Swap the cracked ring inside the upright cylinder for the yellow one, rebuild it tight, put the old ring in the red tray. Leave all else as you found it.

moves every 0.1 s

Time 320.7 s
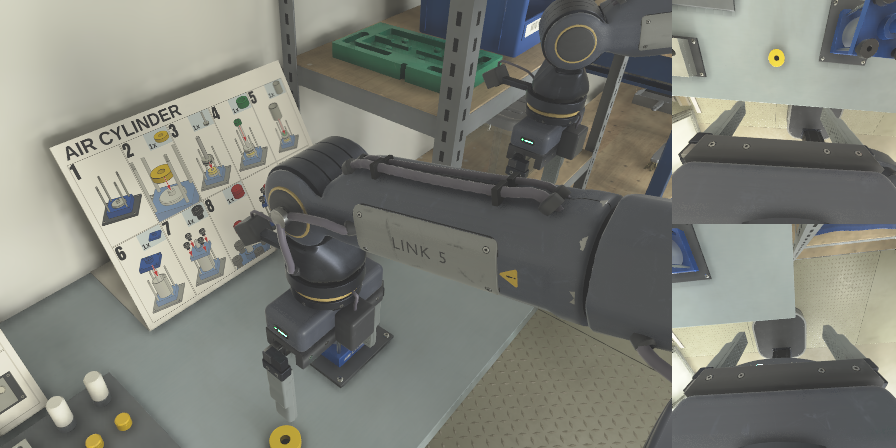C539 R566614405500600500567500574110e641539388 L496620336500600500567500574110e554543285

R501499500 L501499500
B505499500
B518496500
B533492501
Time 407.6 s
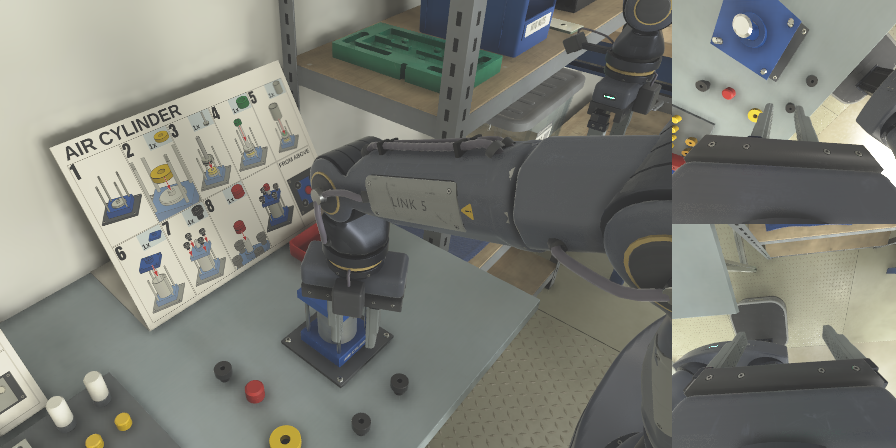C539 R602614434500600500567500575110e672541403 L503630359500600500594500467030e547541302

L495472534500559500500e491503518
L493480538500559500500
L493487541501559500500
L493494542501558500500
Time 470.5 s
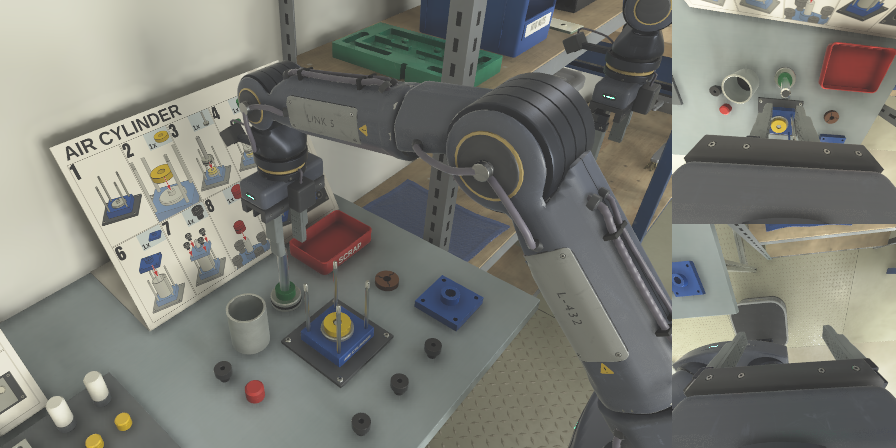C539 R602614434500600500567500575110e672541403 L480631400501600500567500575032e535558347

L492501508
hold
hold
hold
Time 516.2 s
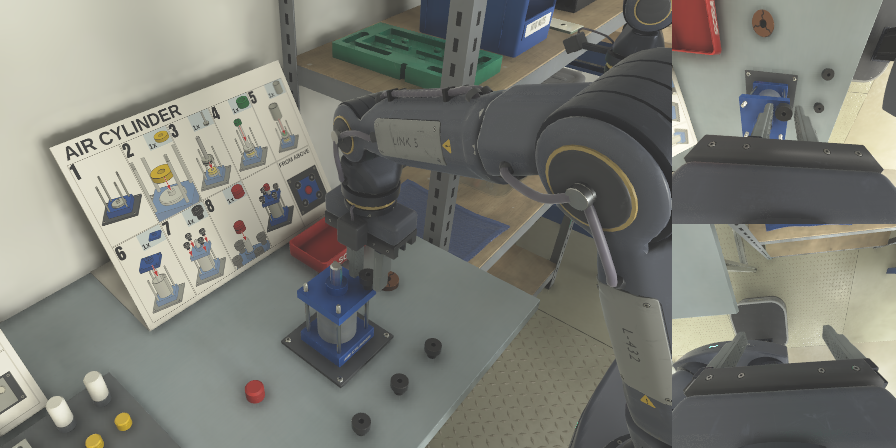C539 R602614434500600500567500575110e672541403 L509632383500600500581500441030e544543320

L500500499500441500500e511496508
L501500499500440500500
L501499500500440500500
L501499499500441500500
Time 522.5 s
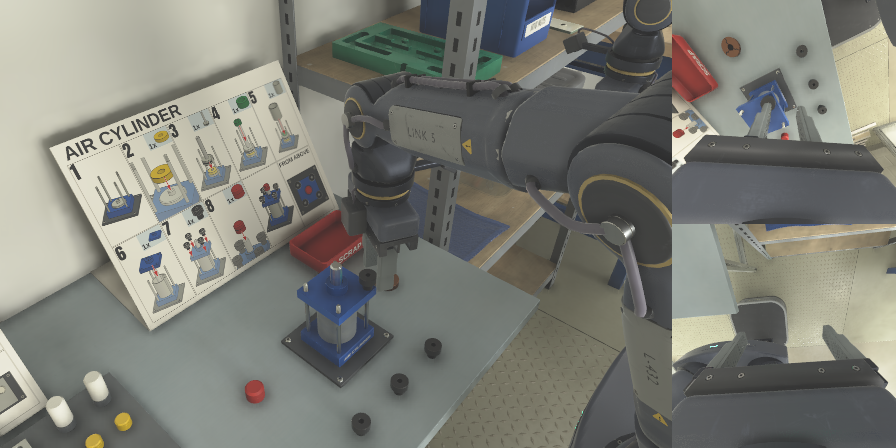C539 R602614434500600500567500575110e672541403 L512625376500600500540500408036e547541310

L510518477500441500500
L508522481500442500500
L508525485500443500500
L508528486500441499500
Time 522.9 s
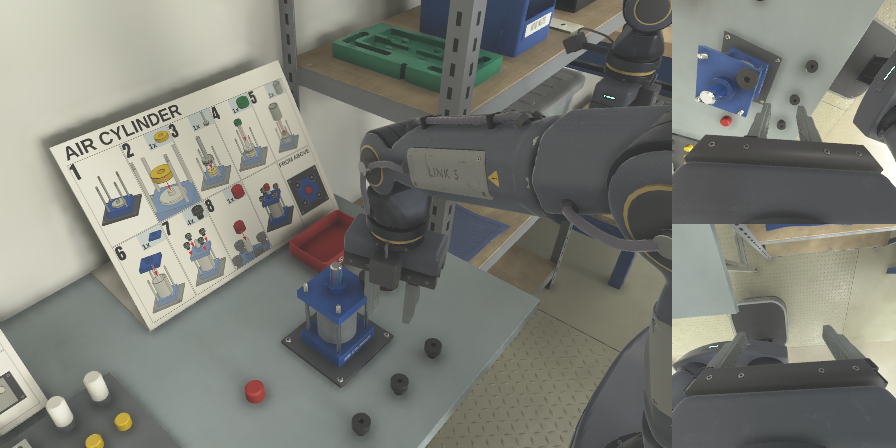C539 R602614434500600500567500575110e672541403 L516634368500600500595500470036e550540307

L507528486500441500500e504498507
L506527486500442500500e504498509
L507526487500444500500e503499509
L505523489500455500500
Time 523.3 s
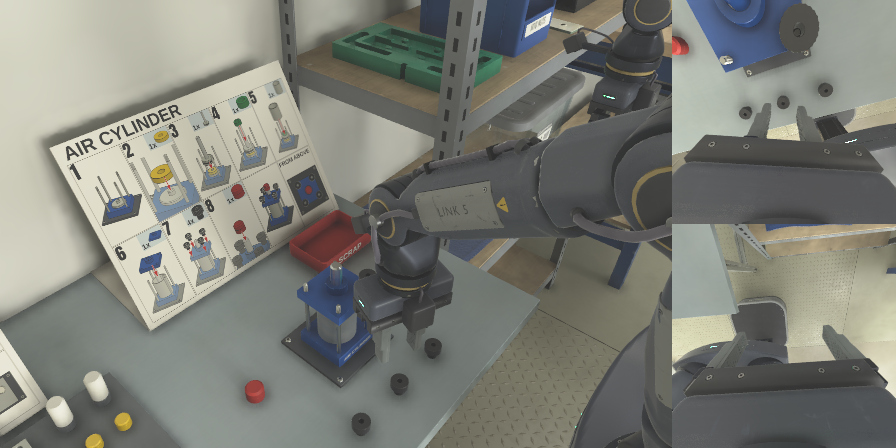C539 R602614434500600500567500575110e672541403 L518646362500600500586500552036e551539310

L504519492500468500500
L502510496501484500500
hold
hold
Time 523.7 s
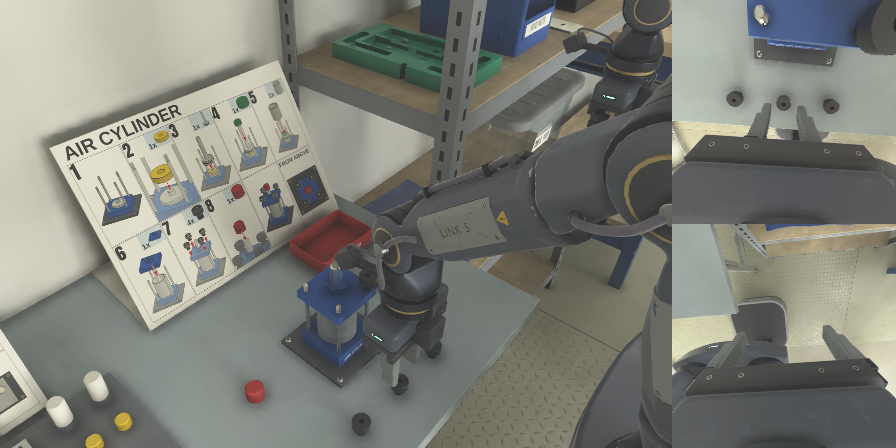C539 R602614434500600500567500575110e672541403 L519651360500600501567500574036e551539312

L501499499500500500500
hold
hold
L501508500
L501516500
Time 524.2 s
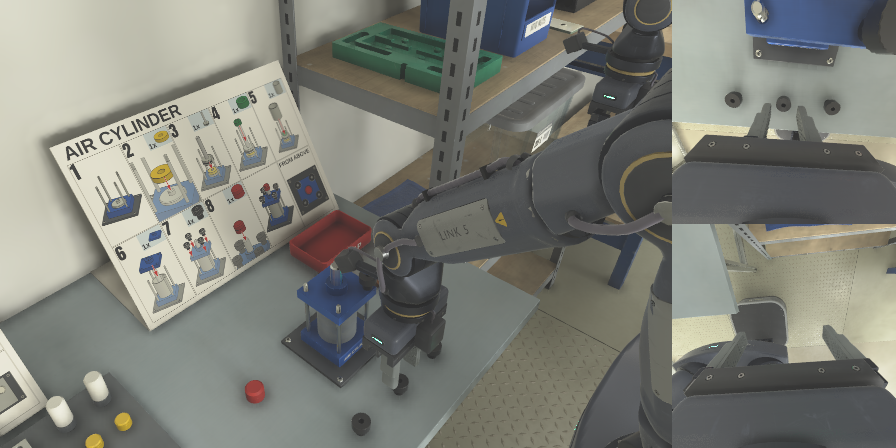C539 R602614434500600500567500575110e672541403 L519654360500600500567500574036e551540313

L501519499
L500517499
L500510499
L501504499
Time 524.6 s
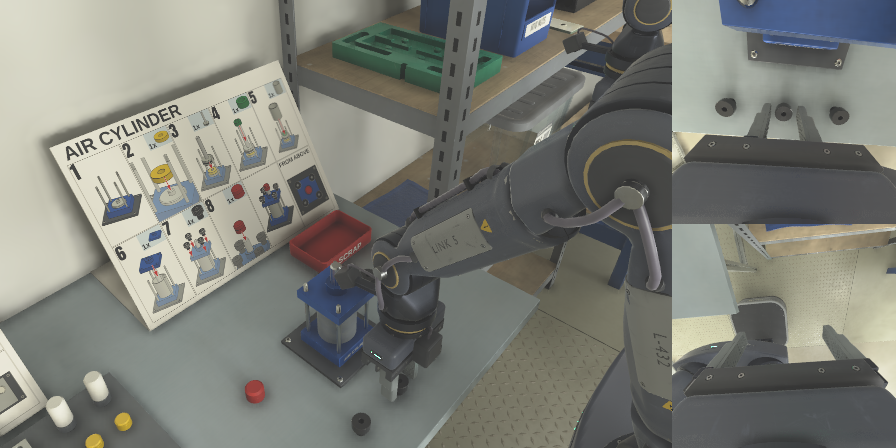C539 R602614434500600500567500575110e672541403 L519659360500600500567500574036e548541318

hold
L500499499500500500464
hold
hold
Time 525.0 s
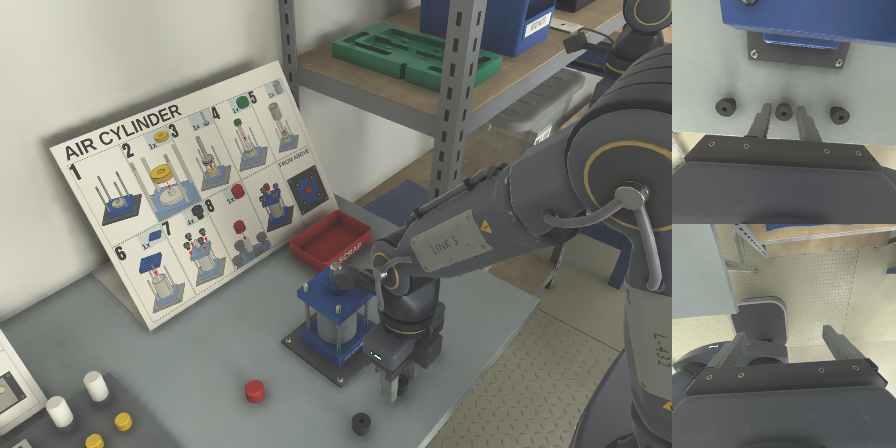C539 R602614434500600500567500575110e672541403 L519659360500600500567500574031e548541318

hold
hold
hold
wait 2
L501490500
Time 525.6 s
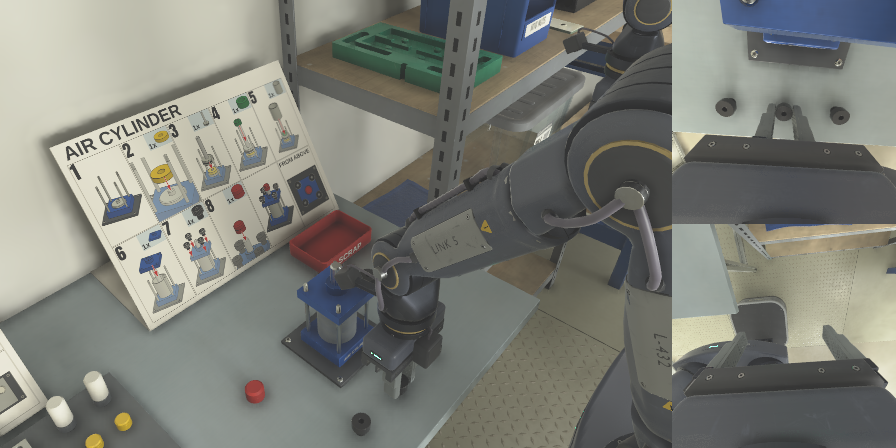C539 R602614434500600500567500575110e672541403 L519659360500600500567500574023e548541318

L501480500500499500500
L499469500500494500500
L496463502500485500500
L491461506500469500500
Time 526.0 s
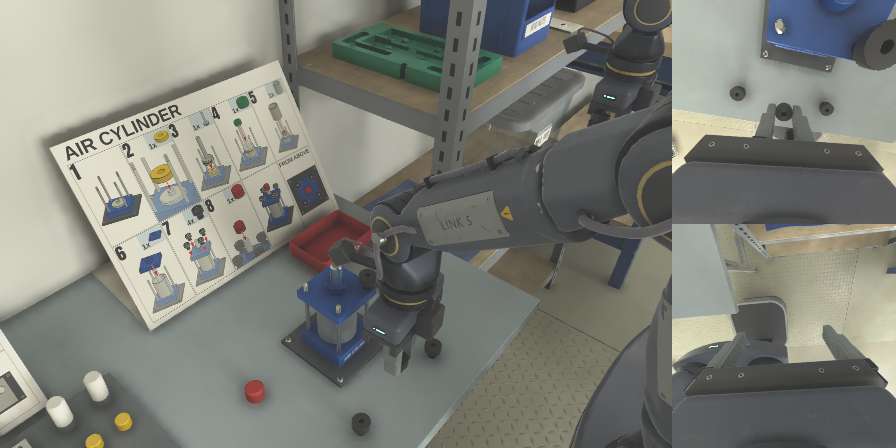C539 R602614434500600500567500575110e672541403 L518646361500600501554500584023e552539311

L486464509500454500500
L484467510500446500500
L484468511500444500500
L483469511500445500500
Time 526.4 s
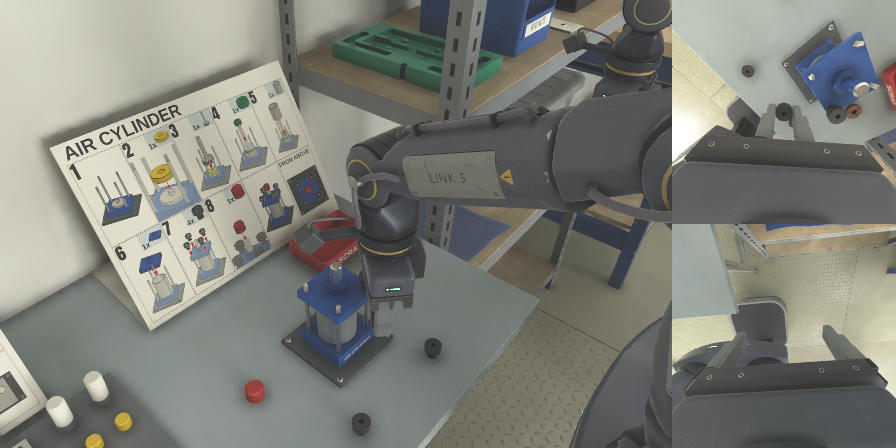C539 R602614434500600500567500575110e672541403 L511632366500600500480500598023e555538311

L481470513500444500500
L479473514500445500500e504501524
L477476515500446500500
L475480516501445500500
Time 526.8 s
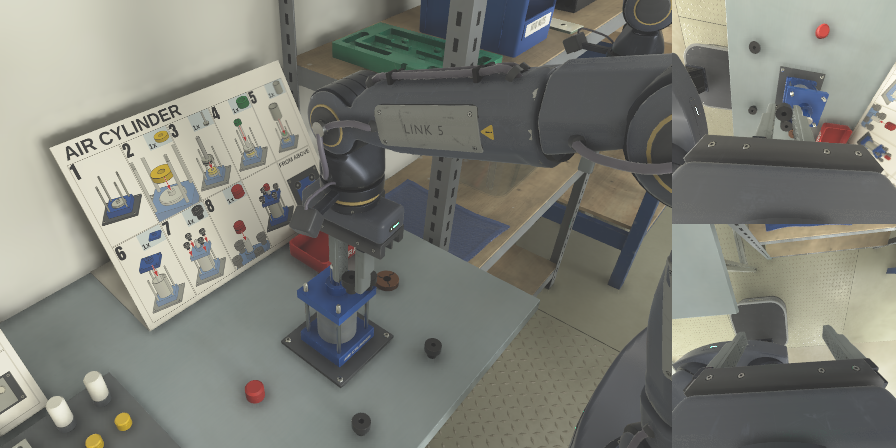C539 R602614434500600500567500575110e672541403 L502621373500600500415500553023e556538320

L474485517501445500500
L473492517500447500500
L473499518500451501500
L479510513500463501500
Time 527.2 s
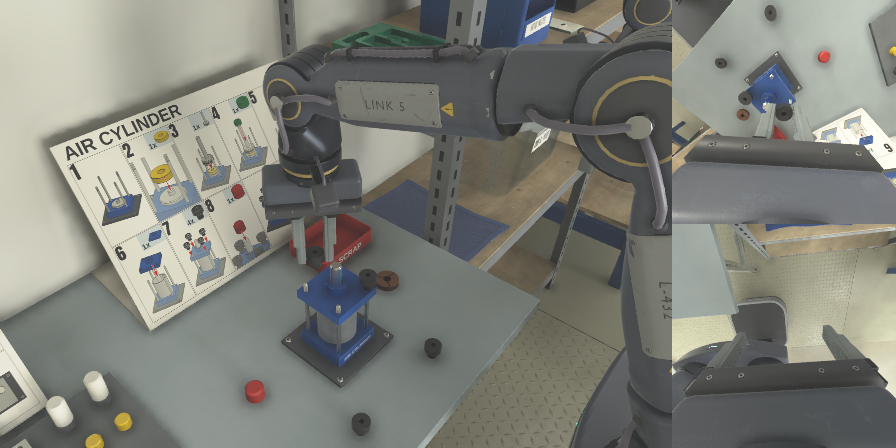C539 R602614434500600500567500575110e672541403 L490619380500600500402500481023e554543335

L486518509501474501500
L493521504501487500500
L499519500500496500500
L501511499
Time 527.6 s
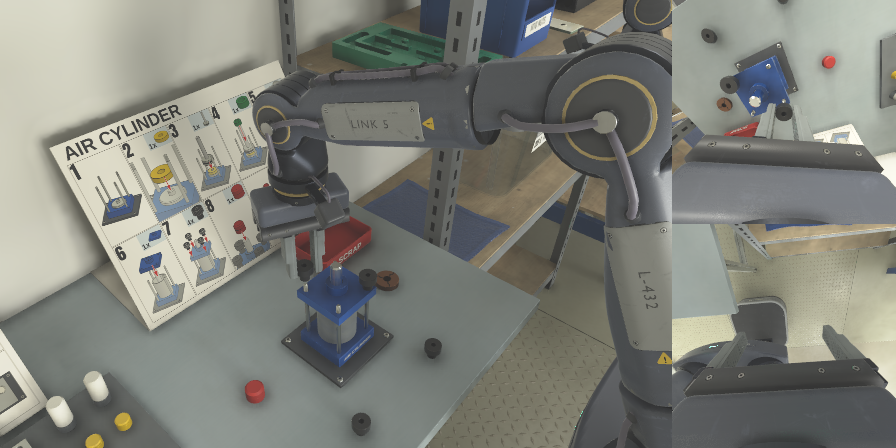C539 R602614434500600500567500575110e672541403 L488627382500600500406500465023e552547342

L501503499
hold
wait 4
L501503499
L500507500
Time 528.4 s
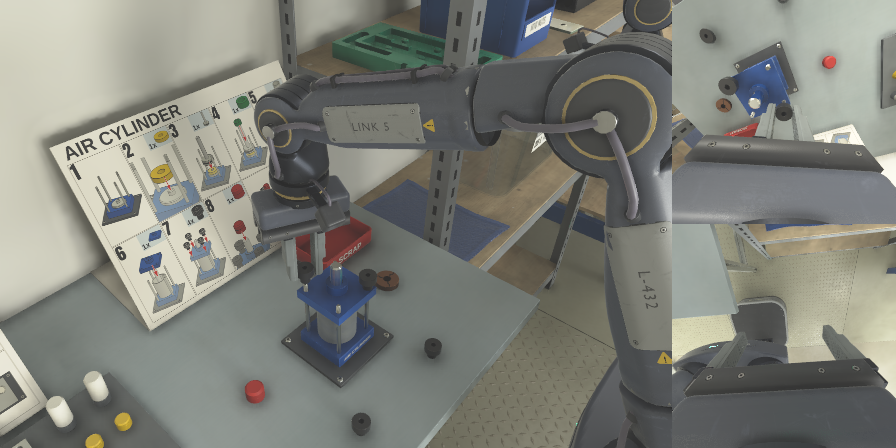C539 R602614434500600500567500575110e672541403 L488628382500600500406500465023e552547342

L500509500
L500508499
L501505499
hold
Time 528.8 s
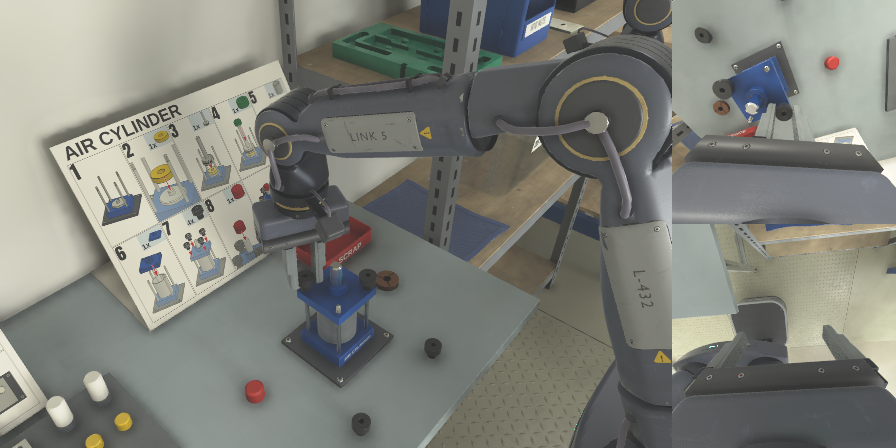C539 R602614434500600500567500575110e672541403 L488631382500600500406500465023e551548343

hold
L501500499500525500500
L501500499500550500500
L501500499500561500500
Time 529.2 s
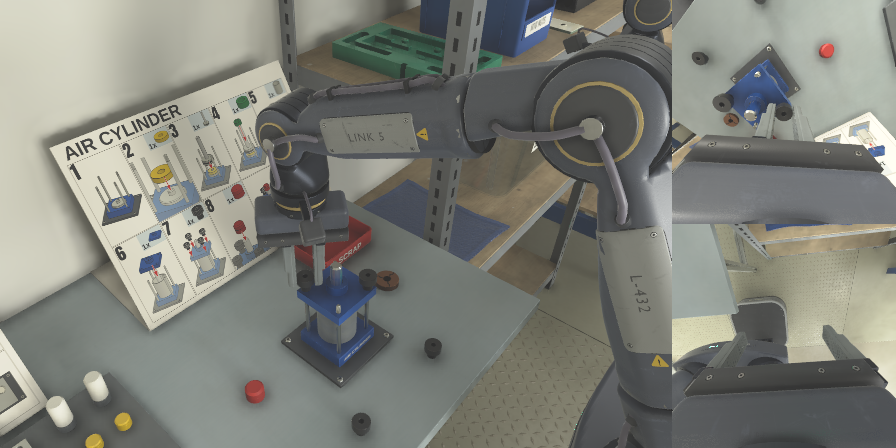C539 R602614434500600500567500575110e672541403 L488631382500600500400500499023e549547340

L501500499500561500500
L501500499500561500500
L501500499500561500500
L501500499500562500500
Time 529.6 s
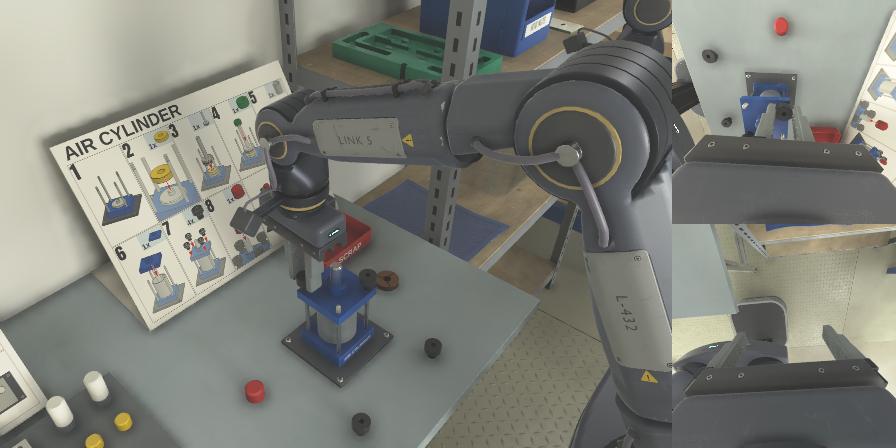C539 R602614434500600500567500575110e672541403 L488631382500600500438500578023e544547334

L501500499500560500500
L501500499500560500500
L501500499500561500500
L501500499500562500500
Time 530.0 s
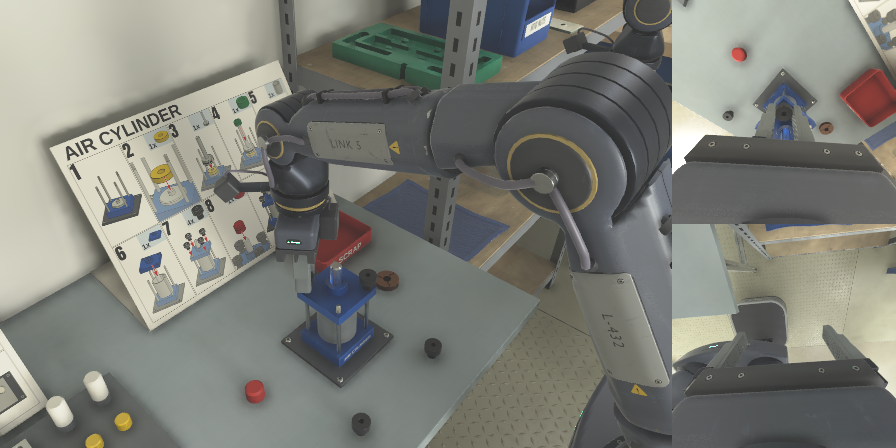C539 R602614434500600500567500575110e672541403 L488631382500600500521500598023e540547329

L501500499500562500500
L501500499500561500500
L501500499500561500500
L501500499500562500500
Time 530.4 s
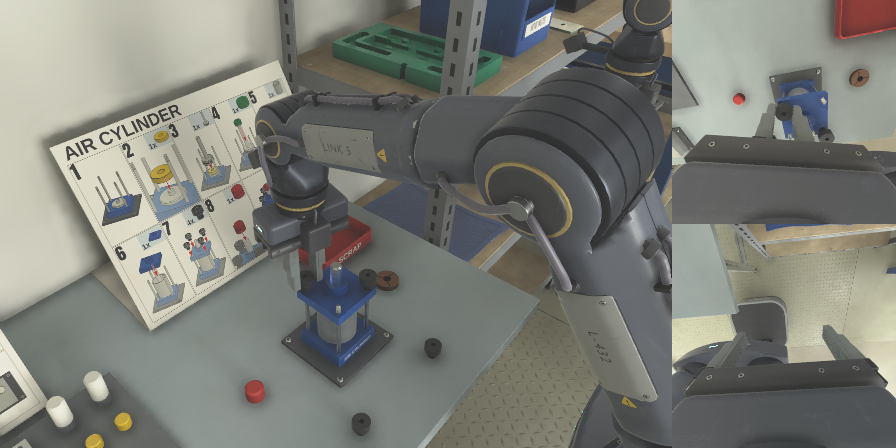C539 R602614434500600500567500575110e672541403 L488631382500600500590500544023e536548325

L501500499500561500500
L501500499500562500500
L501500499500561500500
L501500499500561500500
